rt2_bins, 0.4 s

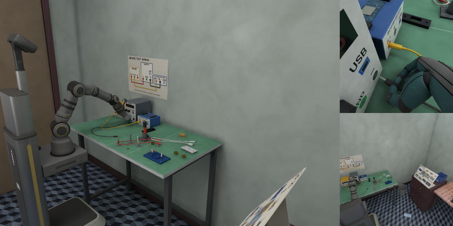R 570 -42 14, 57 31 -76, -10 -89 -44, 0, tips 16 29 90, 15 47 92, 5 38 53. Base. Camera -548 -1438 649, 71 63 -30, 67 -75 2

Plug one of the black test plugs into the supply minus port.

0 134 128 129 126 127 132 254 128 128 128 128 128 128 128 128 128 128 128 128
